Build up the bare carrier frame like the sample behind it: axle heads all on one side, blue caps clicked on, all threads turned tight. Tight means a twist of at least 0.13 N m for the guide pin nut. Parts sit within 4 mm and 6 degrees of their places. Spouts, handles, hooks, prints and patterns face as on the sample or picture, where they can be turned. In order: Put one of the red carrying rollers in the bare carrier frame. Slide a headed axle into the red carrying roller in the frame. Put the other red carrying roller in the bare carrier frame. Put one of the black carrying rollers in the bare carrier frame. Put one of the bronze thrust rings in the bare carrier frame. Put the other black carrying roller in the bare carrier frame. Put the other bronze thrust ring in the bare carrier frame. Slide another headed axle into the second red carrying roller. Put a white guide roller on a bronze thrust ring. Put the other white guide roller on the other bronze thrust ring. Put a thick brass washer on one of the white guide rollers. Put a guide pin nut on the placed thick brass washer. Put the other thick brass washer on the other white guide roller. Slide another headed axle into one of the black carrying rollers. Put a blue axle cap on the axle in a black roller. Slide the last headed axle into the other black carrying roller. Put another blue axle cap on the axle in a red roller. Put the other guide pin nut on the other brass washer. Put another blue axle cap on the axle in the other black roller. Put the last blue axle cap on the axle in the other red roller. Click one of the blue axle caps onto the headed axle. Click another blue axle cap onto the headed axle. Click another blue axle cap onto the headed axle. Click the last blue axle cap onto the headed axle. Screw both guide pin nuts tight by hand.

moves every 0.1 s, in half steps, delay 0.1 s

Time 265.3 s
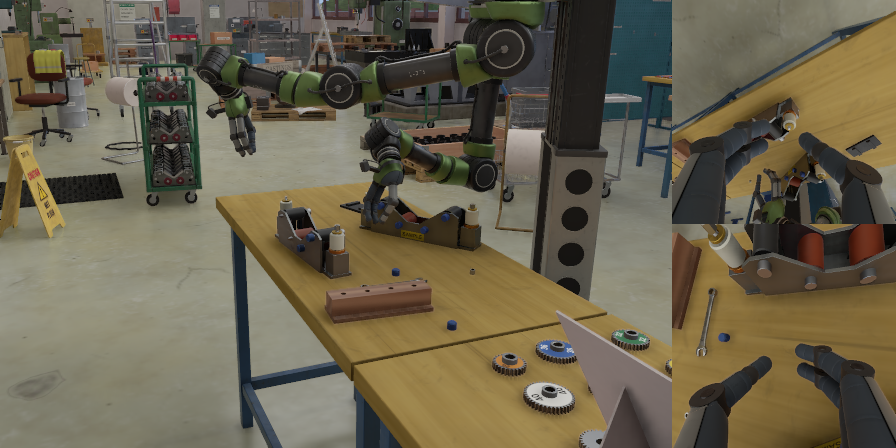C518 R527627656475589463448520583026t500478646i512521647m488521647e603614727 L442589689523597491522503597032t500525646i512477647m488476646e507543650

R551506459512500492500t500502500i500498500m500498500 L481490434500488500500
R574510441516500488500t500503499i500497499m500498499 L471486405500484500500
R592512428520500486500t500499500i500500501m500499500 L463482384501480502500
R602512423522502485500i500501500 L460480373501478502500
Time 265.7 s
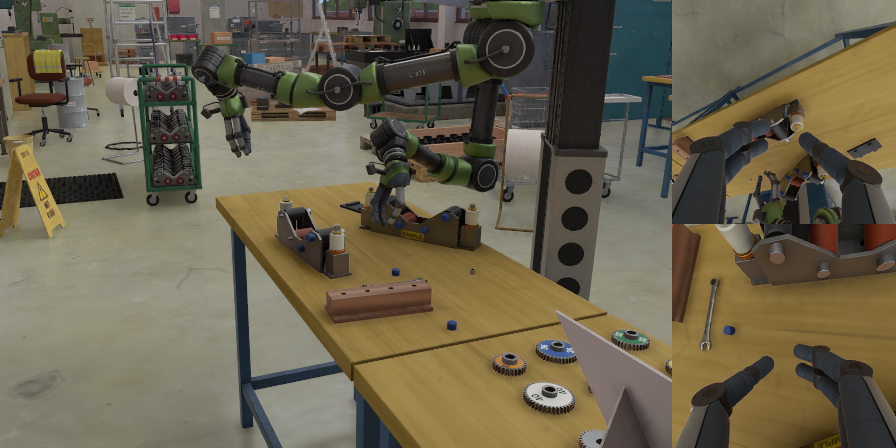C518 R533628651478592467448518584021t500481645i512519646m488519646e604614726 L439588682524597492517503598032t500525646i512477647m488476646e506544645

R608512420522502485500m500500501 L462480367499476503500
R611512421521502483500 L465480366499476503500
R611514423521502483500 L467480365499474503500
R611514423521502483500 L470480366500474504500
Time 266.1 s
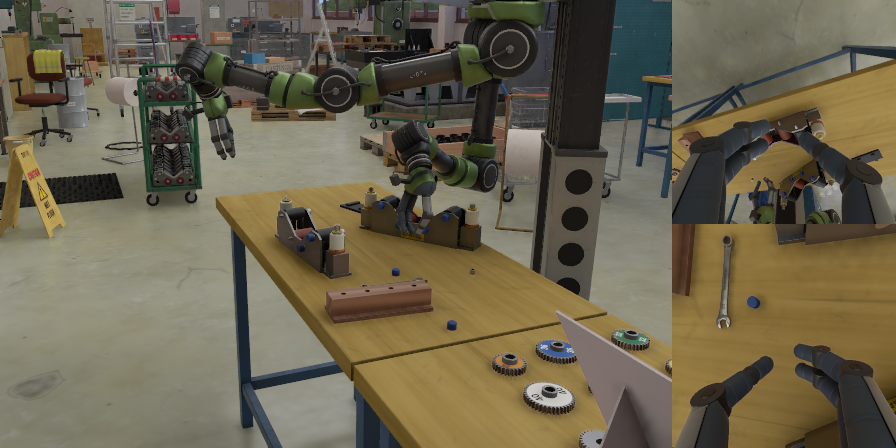C518 R550630639486597479451511586022t500480645i512519646m488519647e603614723 L432585660524597496504503600032t500525646i512477647m488476646e503543633

R611512423522502485500 L473480364500474504500
R611512426520502486500 L477480367500476504500
R602510435518502487500 L482480377500478504500
R589508445514502488500 L486482393500480504500
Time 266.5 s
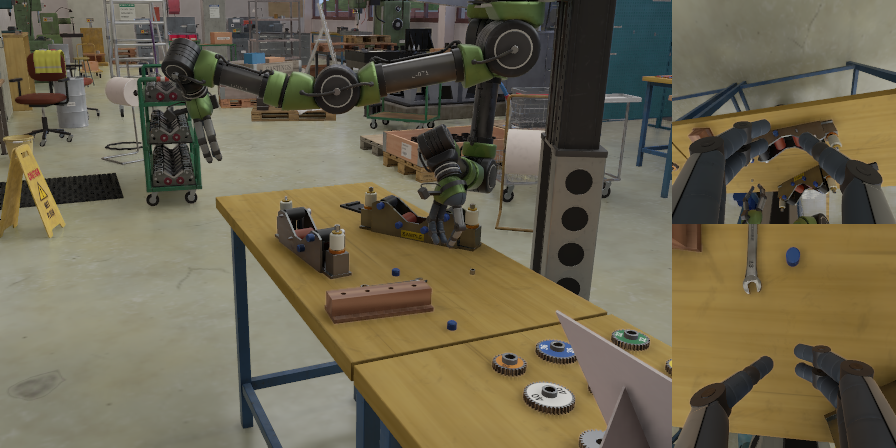C518 R568633626494599492452505588022t500480645i512519646m488519647e602613715 L427582638522598500490503599032t500525646i512477647m488476646e502542621

R567506460511502490500 L491484422498484505500
R547504473508500494500 L495488449
R527502487 L498492474499494503500
L502496490
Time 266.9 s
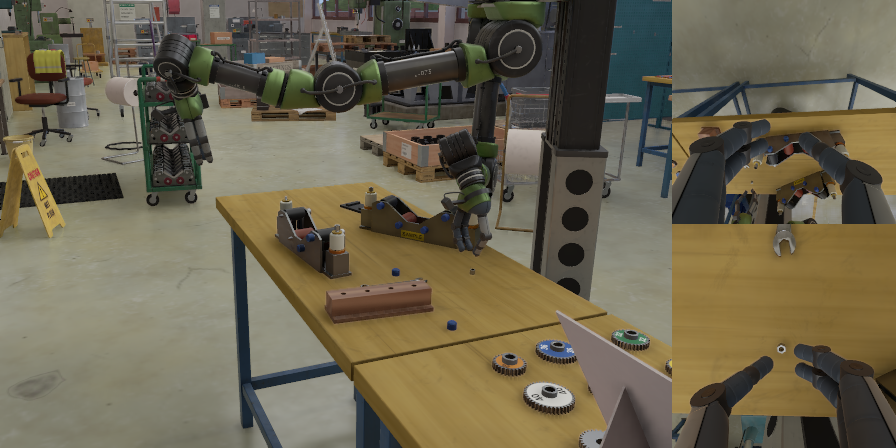C518 R580634619500600500454500589022t500480645i512519646m488519647e602612709 L424580623520598502480503598032t500525646i512477647m488476646e502540613

hold
hold
hold
hold
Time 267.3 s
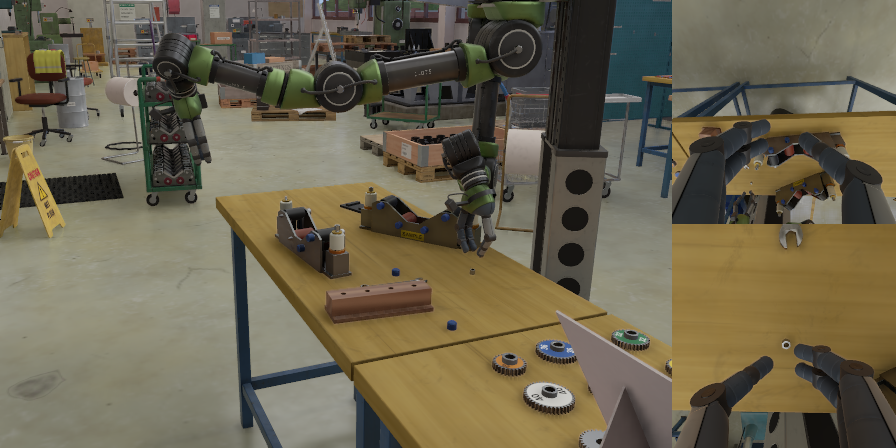C518 R582634618500600500453500588022t500480645i512519646m488519647e602612708 L424579621519598502479502598032t500525646i512477647m488476646e502540612

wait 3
R502500504 L504496505
hold
hold
L504498503
hold
hold
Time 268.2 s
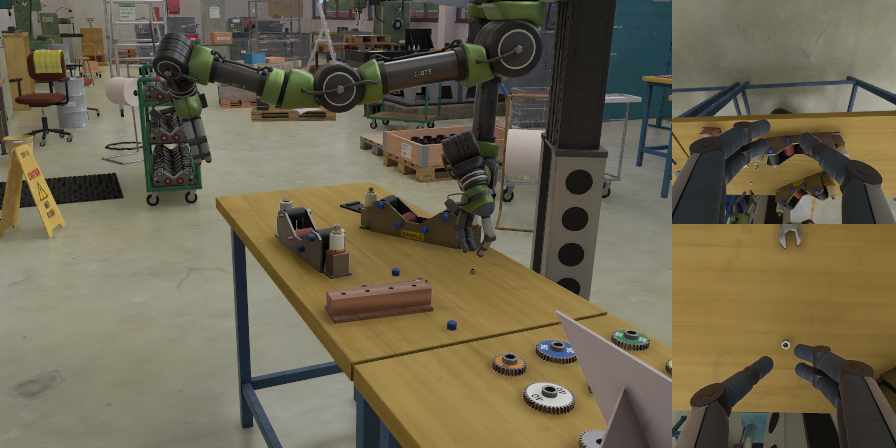C518 R582634618500600500453500588022t500480645i512519646m488519647e602612708 L424579622519598502479502598032t500525646i512477647m488476646e502540612

hold
R503514501
R502530499498502501500
R502548499
R500556500
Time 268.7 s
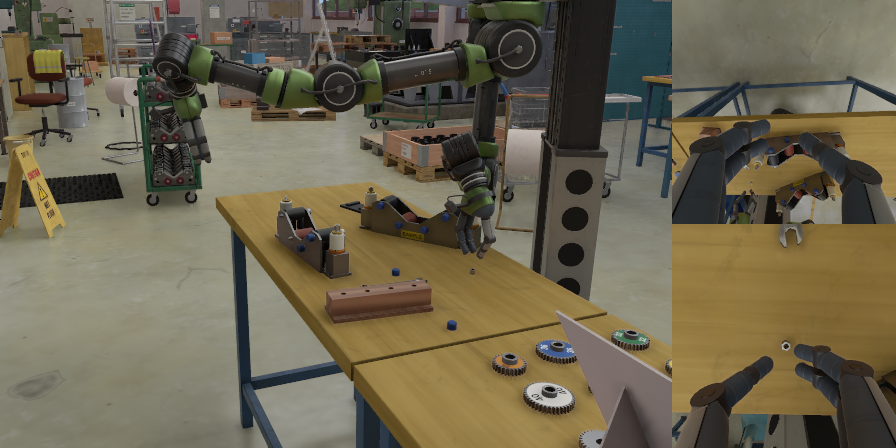C518 R582636618500600500453500588022t500480645i512519646m488519647e602612709 L424579622519598502479502598032t500525646i512477647m488476646e502539612

R501552502
R501542502
R503526501
hold
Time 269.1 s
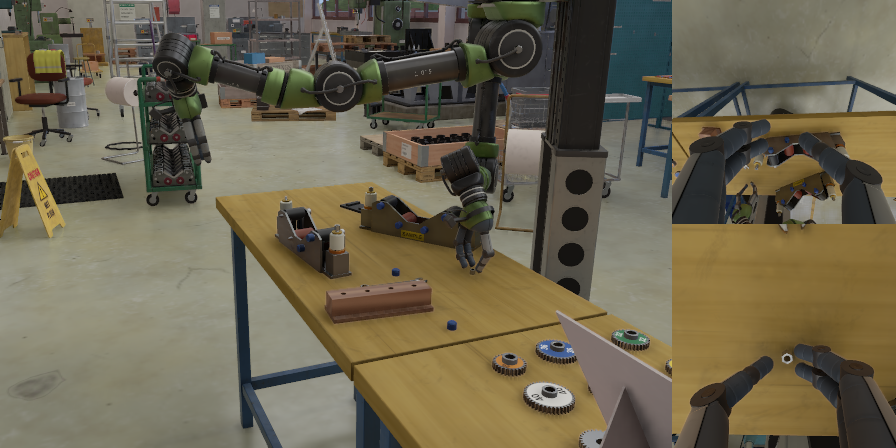C518 R582644618500600500454500589022t500480645i512519646m488519647e603612711 L424579622519598502479502598032t500525646i512477647m488476646e502539612

hold
hold
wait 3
Rt500504500i500495500m500494500
hold
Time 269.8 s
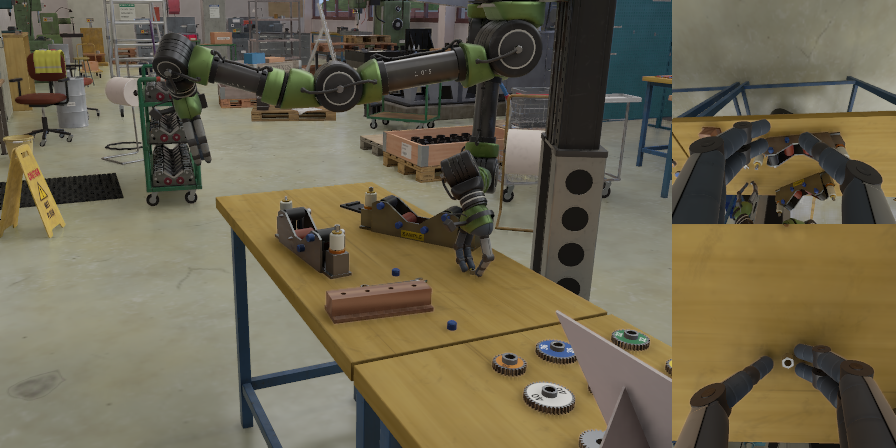C518 R582646618500600500454500589022t500480645i512519646m488519647e603613712 L424579622519598502479502598032t500525646i512477647m488476646e502539612

Rt500504500
Rt500504500i500495500m500494499
Rt500504500i500495500m500494499
Rt500504500i500495500m500495500
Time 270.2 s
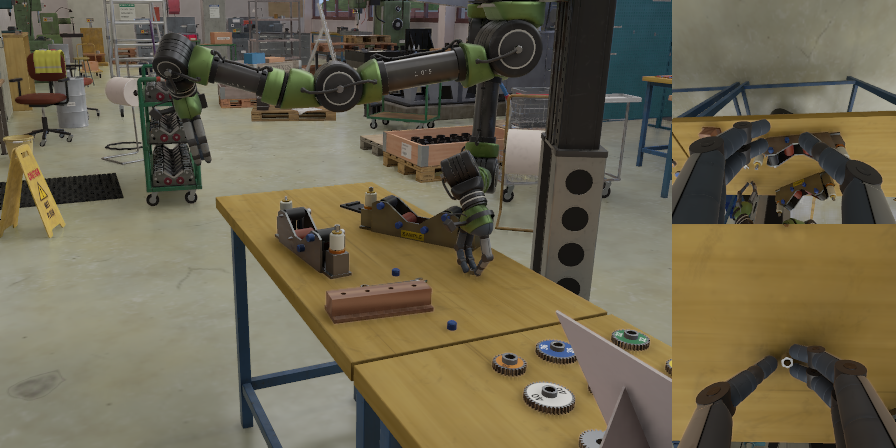C518 R582646618500600500454500589011t500485645i512514647m488512647e603613712 L424579622519598502479502598032t500525646i512477647m488476646e502539612

Rt500504500i500495500m500496500
Rt500504500i500495500m500496500
Rt500499500i500495500m500495500
Rt500501499i500499499m500499499
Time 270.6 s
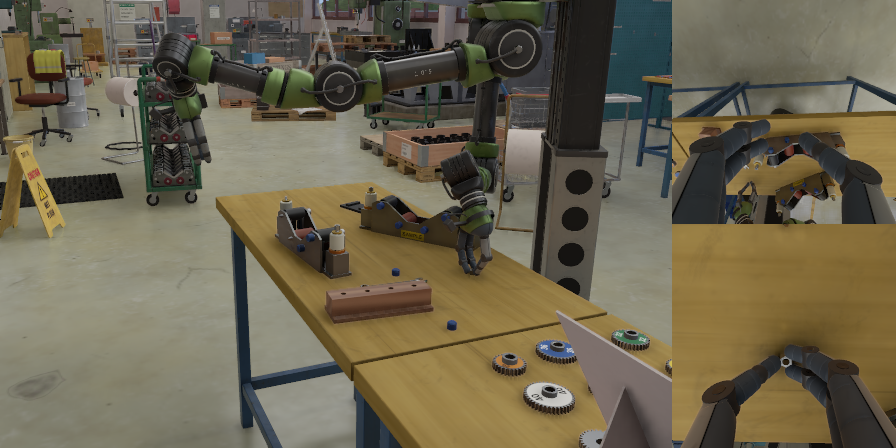C518 R582646618500600500454500589003t500488645i512509647m488508647e603613712 L424579622519598502479502598032t500525646i512477647m488476646e502539612

Rt500505498i500497498m500497498
Rt500509496i500496497m500496497
Rt500509497i500495498m500495498
hold
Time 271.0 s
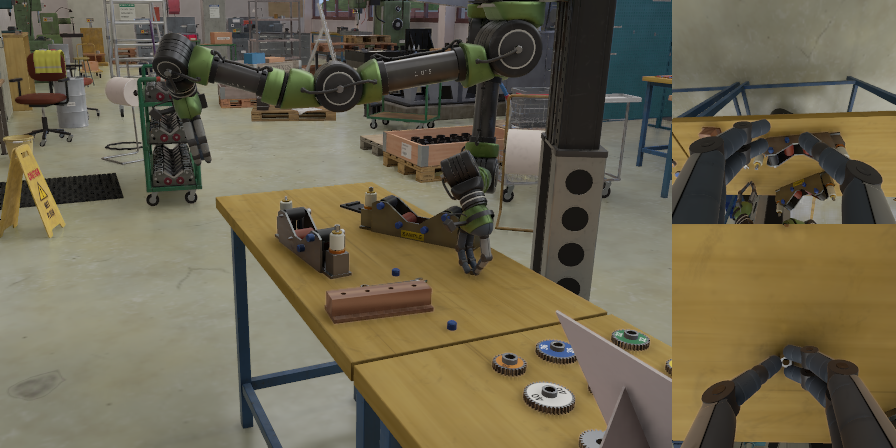C518 R582646618500600500454500589001t500489645i512508646m488507646e603613712 L424579622519598502479502598032t500525646i512477647m488476646e502539612

hold
Ri500494498m500494498
Rt500506497i500494497
hold
hold
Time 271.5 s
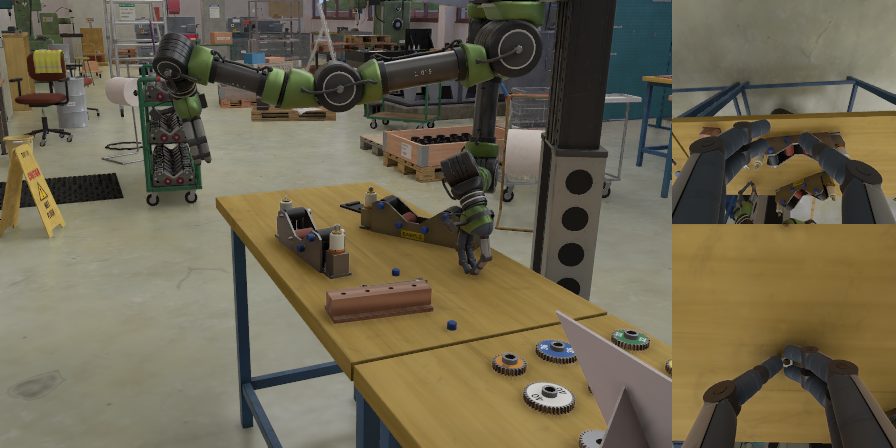C518 R582646618500600500454500589000t500490645i512508646m488507646e603613712 L424579622519598502479502598032t500525646i512477647m488476646e502539612

hold
R502490504 L505500496499500503500
R502476504 L506506486497502508500
R487462509500504500500 L513518467495502516500
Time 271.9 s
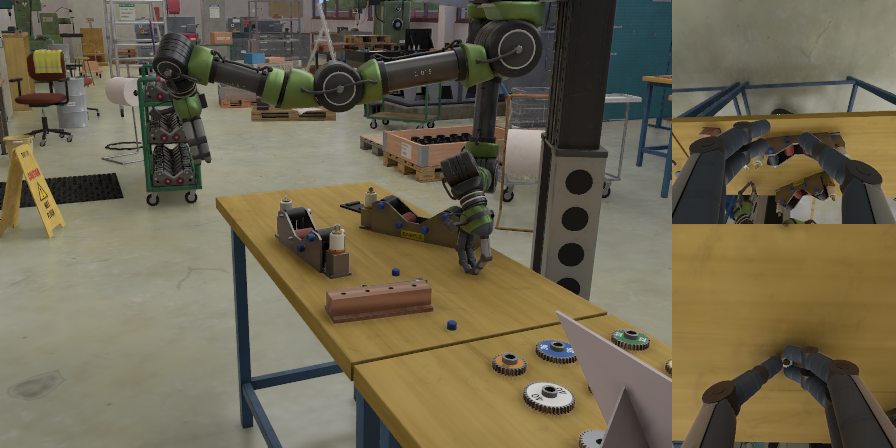C518 R582646618500600500454500589000t500490644i512508646m488506646e603613712 L424579621519598502479502598032t500525646i512477647m488476646e502540612

R460456522500510500500 L522532445492502529500
R427456538500516500500 L535540427488500539500
R401460553502520499500 L549544418486500545500
R386462563502522499500 L562544418485500547500
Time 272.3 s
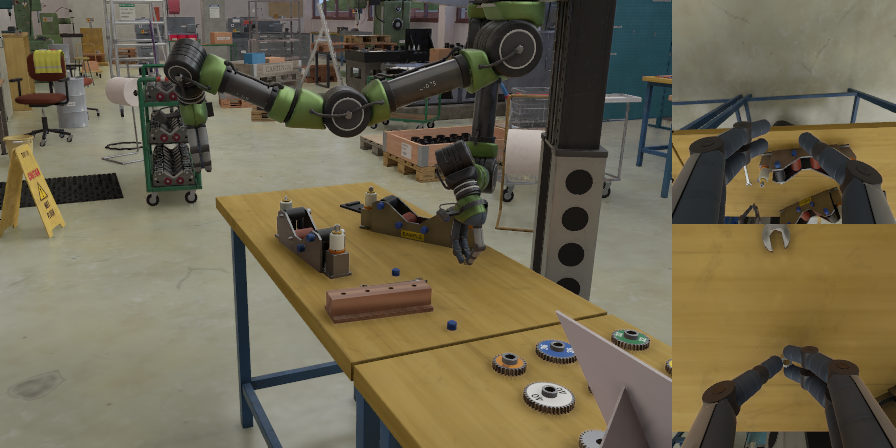C518 R576640620500600499458501591000t500490644i512508646m488506646e602612711 L426584614506600498479503598032t500525646i512477647m488476646e507556609

R378462569503522501500 L571542418485500547500
R376464570501522502500 L581540420484498548500
R377464572501522502500 L592536419483496546500
R377466572501522502500 L602532421482494545500
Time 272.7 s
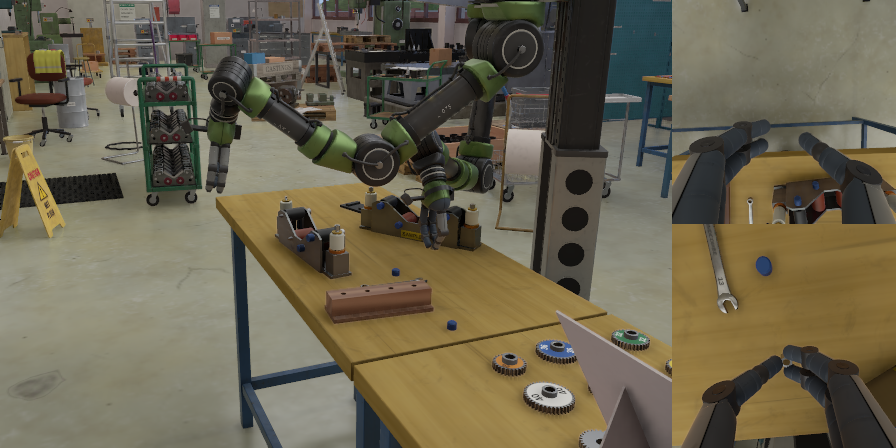C518 R557634630501600500469500595000t500490644i512508646m488506646e597612712 L435591600479597490478506597032t500525646i512477647m488476646e523581605

R377464572501520502500 L611528421482494545500
R380466573501520502500 L619524424481492543500
R380464573502520504500 L625520428482490540500
R381464574502520504500 L628516435480488537500
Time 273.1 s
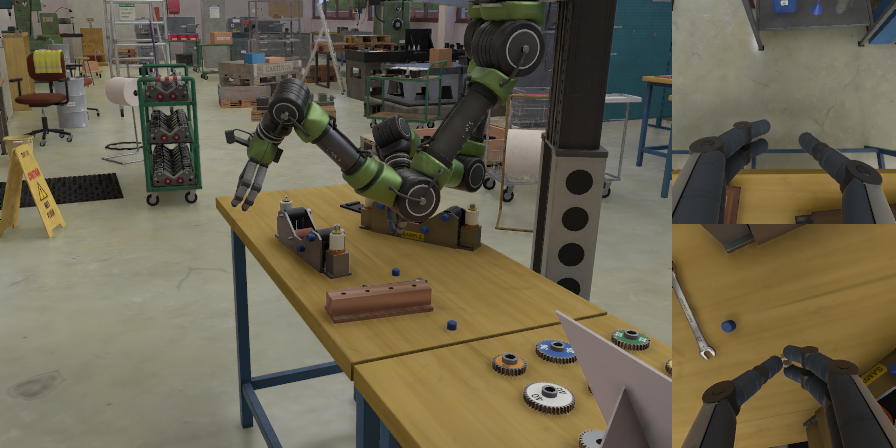C518 R536628642501600500481500598000t500490644i512508646m488506646e590611711 L452596586456587479473509596032t500525646i512477647m488476646e545599603

R380462577501520502500 L633512439480486532500
R381464579501520502500 L635508443480484528500
R381464579501520502500 L633504444483484524500
R382464578501518502500 L634504445484484521500
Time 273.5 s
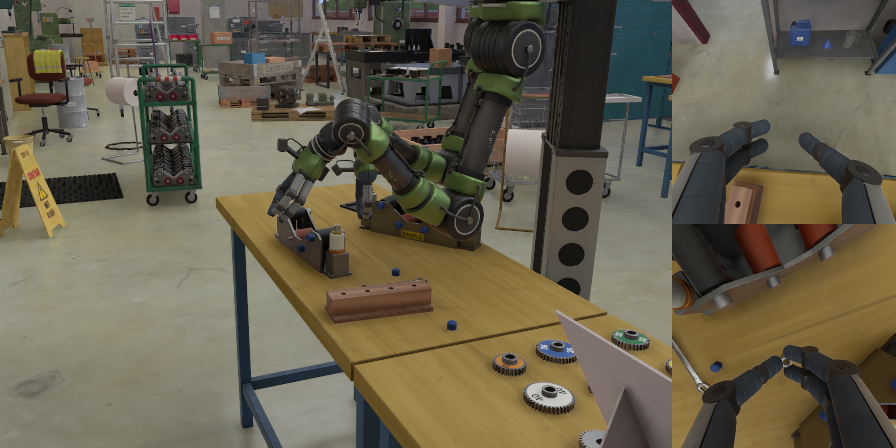C518 R519623652500600500491500600000t500490644i512508646m488506646e580608711 L470598576443576468465512593032t500525646i512477647m488476646e570611608

R382462578501520502500 L634504445485482519500
R383464580501520502500 L633504444486482516500
R382464582501520502500 L632504442486482513500
R383468584501520502500 L631506440488484512500
